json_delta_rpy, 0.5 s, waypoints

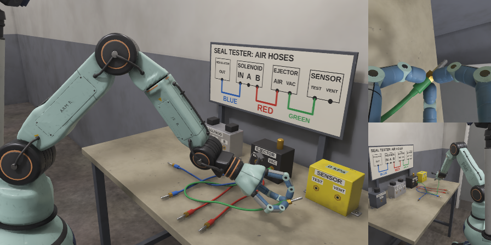R 474 -479 939, 47 -78 -42, -53 -63 56, 12, tips 0 -14 132, 12 7 132, -12 7 132. Base. Camera -160 -843 1388, 59 75 -32, 79 -62 0

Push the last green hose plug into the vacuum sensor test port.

{"arm": {"position": {"x": 28.2, "y": 7.1, "z": 6.7}, "rotation": {"roll": 1.8, "pitch": -6.8, "yaw": 18.9}, "grip": 0.00, "thumb": {"thumb_x": 0.0, "thumb_y": 6.5, "thumb_z": -3.9}, "index": {"index_x": -8.1, "index_y": -4.9, "index_z": -5.9}, "middle": {"middle_x": 8.4, "middle_y": -6.0, "middle_z": -5.9}}}
